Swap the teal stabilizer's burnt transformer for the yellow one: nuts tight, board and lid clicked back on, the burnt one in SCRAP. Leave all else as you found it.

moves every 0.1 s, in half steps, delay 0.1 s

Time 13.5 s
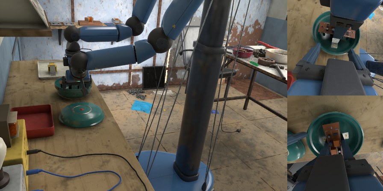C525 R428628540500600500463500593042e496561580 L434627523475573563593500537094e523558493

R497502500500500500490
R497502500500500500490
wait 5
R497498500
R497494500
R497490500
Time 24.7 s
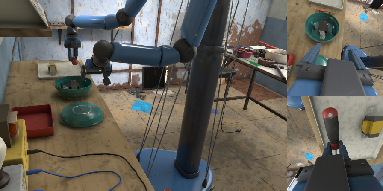C525 R405628629500600501410500457026e482555612 L457609518474570566593499537094e550566498

B487483501
hold
hold
L496504485503500500500
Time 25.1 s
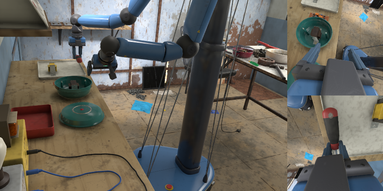C525 R408628639500600499410499457026e485555622 L461608528474571565593500537094e553566508

L498502491
hold
hold
hold
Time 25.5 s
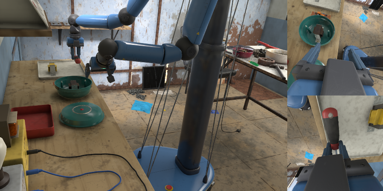C525 R407628636500600500410500457026e484555620 L460609524474570566593500537094e553566507

hold
hold
hold
R512484453489500496500 L475472514500500500466
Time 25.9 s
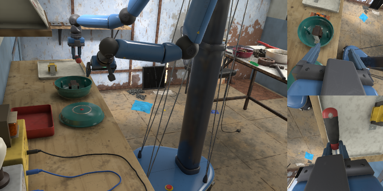C525 R407628637500600500410500457026e484555621 L460609526474570566593500537094e553566507

R525470412477502490500 L453444534
R531466400473502488500 L446434542497500500500
R532464397473502488500 L445436540
R529464394472502486500 L444434538499500498500
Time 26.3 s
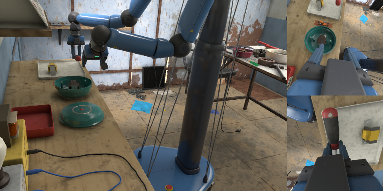C525 R412622619506599484409499458026e487557618 L450597533474571565593500537064e545564507

R529464394472502486500 L444436536499502498500
R531464393473502488500 L444436536497500500500
R530462396473502488500 L450440534497500500500
R529462397472502486500 L472462522
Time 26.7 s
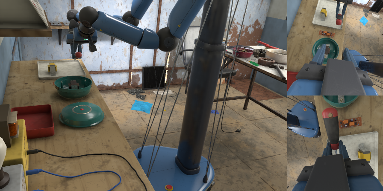C525 R418614595515592465408499460026e490558614 L437583541474573564593500537060e532559508

R530462396470502488500
R530460396471502489500
R530460396473502488500 L502498499
R530460396472504486500
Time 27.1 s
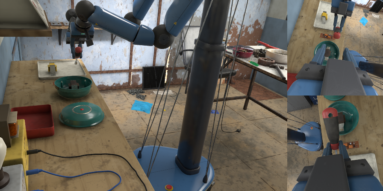C525 R425606573522582446408499462026e492559610 L435580543475573564593500537060e527557509

R527464404473504488500
R516476442484502492500
R505490481493500498500
hold
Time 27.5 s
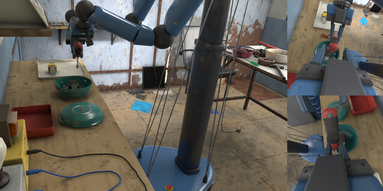C525 R429600556526571435407501463026e493560606 L435580543475573564593500537060e527557509

hold
hold
hold
hold
hold
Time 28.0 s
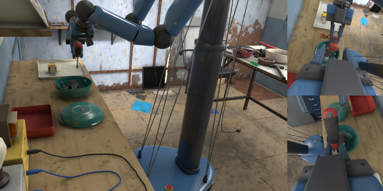C525 R429600556526571434407500463026e493560606 L435580543475573564593500537060e527557509

hold
L493522521
L487546538
L483550543
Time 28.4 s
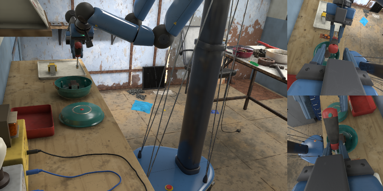C525 R429600556526571434407500463026e493560606 L434584546475573564593500537060e527557510

L482544539
L488534530
L492524519
L497512510
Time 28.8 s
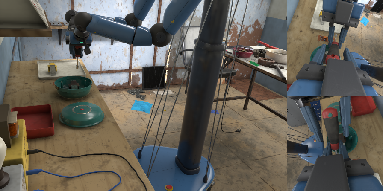C525 R429600556526571434407500463026e493560606 L431593553475573564593500536060e525556513

hold
hold
L502498499500500500460
L500498500500500500460
L500500500500500500460
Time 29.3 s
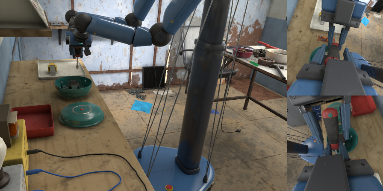C525 R429600556526571434407500463026e493560606 L430594554475573564593500537060e525556513

L501500502500500500460
L503500500500500500460
hold
hold
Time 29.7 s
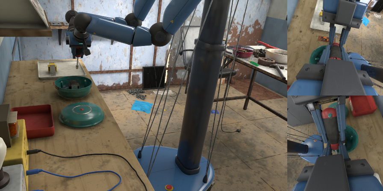C525 R430600556526571434407499462026e493560606 L430594554475573564593500537033e525556513

hold
R500498500500500500500
hold
hold
hold
R500498500500500500500
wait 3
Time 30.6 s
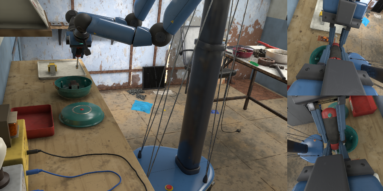C525 R430600556526571435408499462026e494560606 L430594554474573564593500537033e525556513

R500500500500500500524
hold
hold
R500498500
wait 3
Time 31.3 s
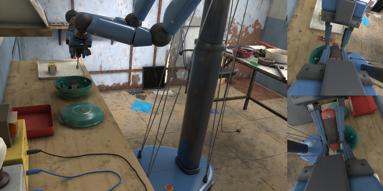C525 R430600556526571434408499462050e493560606 L430594554475573564593500537033e525556513

hold
R499496506
R492478522500504497500
R485462537500504497476
R486462541500506500500
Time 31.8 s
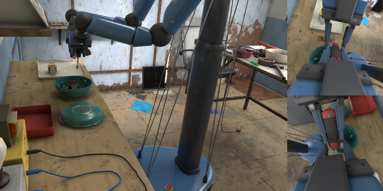C525 R429598558526571434407500463050e493560607 L430594554475573564593500537033e525556513

R493472543500516500500 L502496496496500498500
R510498545500540500500 L504490476477500493500
R524520547500562500500 L507482459460500488500
R530528548500570500500 L508474451455498487500
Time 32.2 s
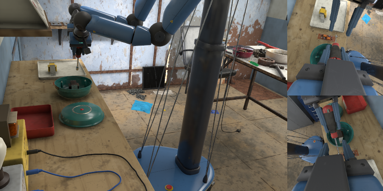C525 R427593568515571431402500478039e498562611 L431593552477578558593500537033e524555514

R527530545500572500500 L511472449455498487500
R519536531500574500500 L510474447453500485500
R508540514500572500500 L508474445453500485500
R498542497500572500500 L507474444452500487500
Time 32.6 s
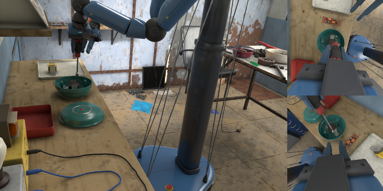C525 R433600578477571434406500533026e526568612 L433588541486595527593504537033e518552517

R492542486500570500500 L505476451457500487500
R489538476500564500500 L504484472474500492500
R485534471500558500500
R486534468500552500500
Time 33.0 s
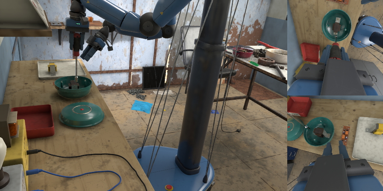C525 R432609575447571455436500576026e542567613 L434583531494600498593506535033e513548520

R487532467500550500500
R487530467500548500500
R487532470500550500500
R488534471500552500500
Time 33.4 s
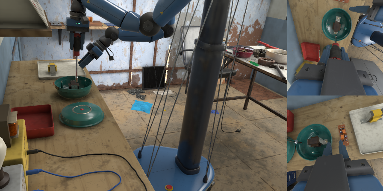C525 R429617568433571478469500595026e539567616 L434583531494600498593506535033e513548520

R490532470500552500500
R493520478498538501500
R497506492498518501500
R501500502500504500500
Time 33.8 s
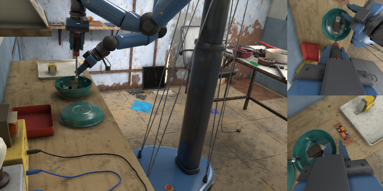C525 R426623562429571503504500600026e528568610 L434584531494600498593506535033e513548520

hold
hold
hold
R500516500
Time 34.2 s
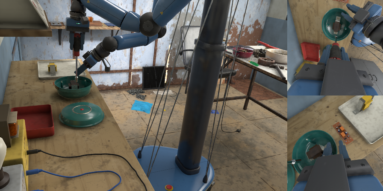C525 R426623562429571504505500600026e528568610 L434583531494600498593506535033e513548520

R499530498
R500534500
R501532502
R501520502
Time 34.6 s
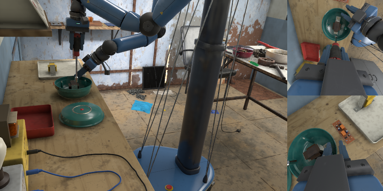C525 R426629562429571504505500600026e527568609 L434584531494600498593506535033e513548520

hold
hold
R502500499500500500474
hold
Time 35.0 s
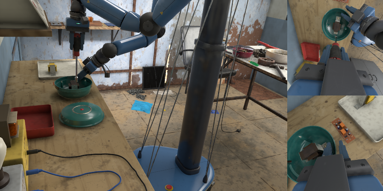C525 R426631562429571504505500600026e527568609 L434583531494600498593506535033e513548520

hold
hold
hold
hold
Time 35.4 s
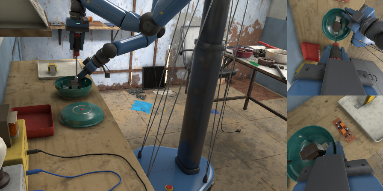C525 R426631561429571504505500600012e527568609 L434584531494600498593506535033e513548520

hold
hold
hold
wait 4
L501528504492544503500
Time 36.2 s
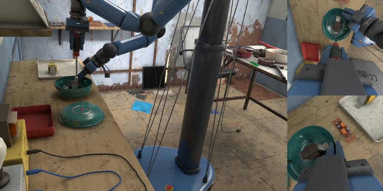C525 R426631561429571503505501600011e527568609 L434583531494600498593506535033e513548520

L503558510486588505500
L507570512484602502500
L509564511486596501500
L508544507491560502500
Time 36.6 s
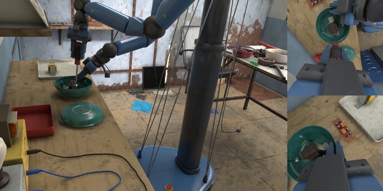C525 R426631561429571503505501600011e527568609 L435596533489599493596509474033e518551521

L504520502497520500500
L500506500
L500502500
L502500503501492502500
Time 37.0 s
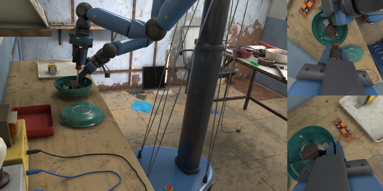C525 R426631561429571503505501600011e527568609 L435601533488599493590508457033e520552521

L505500504502484503500
L504500502502474503500
L503500500504466502500
L500500500505452504500
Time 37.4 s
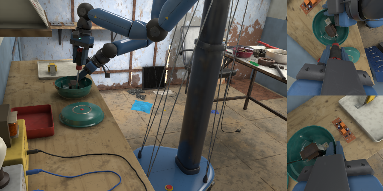C525 R426631561429571503505501600011e527568609 L436601534487599493595511472033e521553522

L499500498508438504500
L498500497508434504500
L496500495506434505500
L496500495505434506500
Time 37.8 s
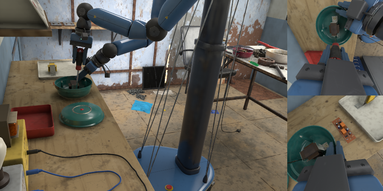C525 R426631561429571503505501600011e527568609 L435601533487599492597514518033e521553522

L498500497505432506500
L498500497505432506500
L498500497506432508500
L499500498506434508500
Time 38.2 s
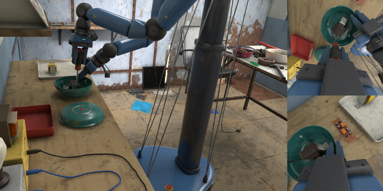C525 R426631561429571503505501600011e527568609 L435601533488599491575515565033e520552522

L499500498505434506500
L499498498503432508500
L500498500505432509500
L499498498505432509500
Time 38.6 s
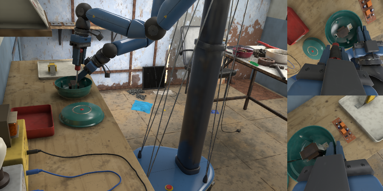C525 R426631561429571503505501600011e527568609 L435601533489599490532513594033e519552522

L499498498503442508500
L495498496501484502500
L492498493499528496500
L492498493498550494500
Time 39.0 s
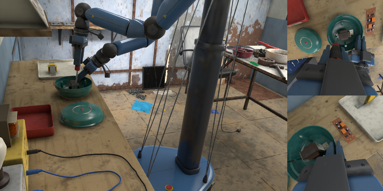C525 R426631561429571503505501600011e527568609 L435601532491599490508510599033e518551522

L492498493498550494500
L490500490504510495500
L489500489508466494500
L491500492506448495500
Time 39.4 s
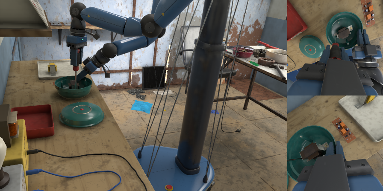C525 R426631561429571503505501600011e527568609 L433601530495600495525506597033e515549521

L494498495504446495500
L498498497500466497500
hold
L502500499
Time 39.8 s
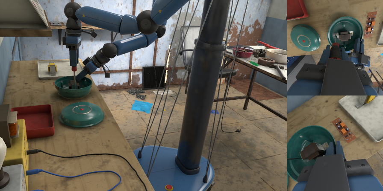C525 R426631561429571502505501600011e527568609 L431601529499600497495503600033e511546520

hold
L500500500500492500500
L500500500500456500500
L500500500498420501500
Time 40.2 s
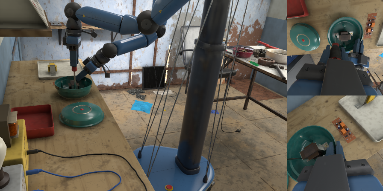C525 R426631561429571503505501600011e527568609 L431601529499600498488502599033e511546520

L500500500498404501500
L500498500498398501500
L500498500500398500500
L500498500500400500500
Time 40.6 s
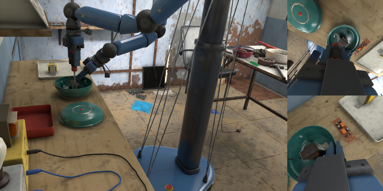C525 R426631561429571503505501600011e527568609 L432601530501600498424502565033e510545520

L500498500497398500500
L500500500497398500500
L502500499498398501500
L502500499498400501500
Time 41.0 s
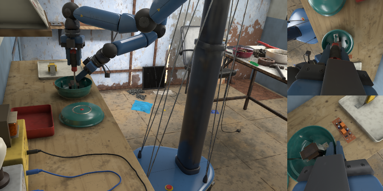C525 R426631561429571502505502600011e527568609 L431601530503600499400503493033e509544520

L500500500500400500500
L500500500499398498500
L500500500499398498500
L500500500500406500510
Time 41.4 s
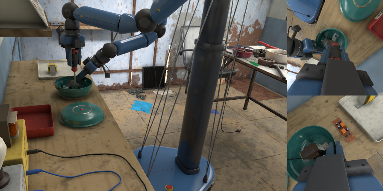C525 R426631561429571503505501600011e527568609 L431601530503600501434503425033e509544519

L503500500500442500507
L501500502499480498500
hold
L500498500500500500500
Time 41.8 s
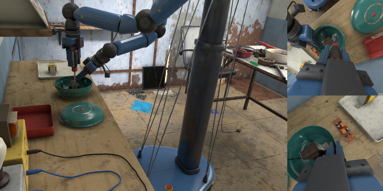C525 R426631561429571503505501600011e527568609 L431602530502600502465503406043e510545519

hold
hold
hold
L500500500501550502500
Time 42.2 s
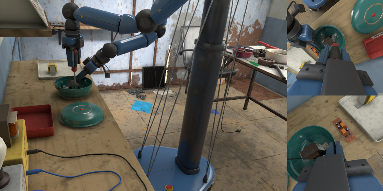C525 R426631561429571503505501600011e527568609 L431601530502600502465503406040e510545519

L500500500501600502500
L500500500501614502500
L500498500502616503500
L500498500502618503500
